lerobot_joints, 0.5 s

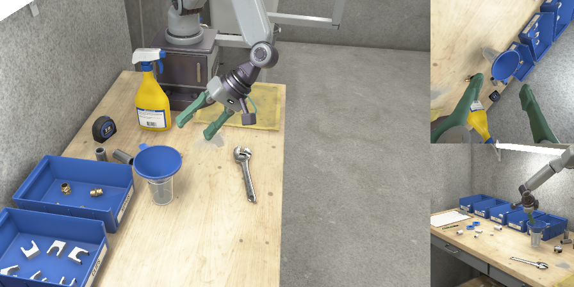R joints -34 49 84 -45 67 31, 452 132 215, 22 -63 -75, 40 -64 66, 70. Camera 1077 279 714, -75 -12 -65, -16 99 0
{"j1.pos": -33.5, "j2.pos": 49.3, "j3.pos": 84.4, "j4.pos": -44.6, "j5.pos": 66.7, "j6.pos": 30.6, "grip.pos": 70}

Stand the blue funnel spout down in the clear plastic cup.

{"j1.pos": -33.7, "j2.pos": 48.7, "j3.pos": 83.9, "j4.pos": -44.2, "j5.pos": 67.8, "j6.pos": 29.8, "grip.pos": 70}
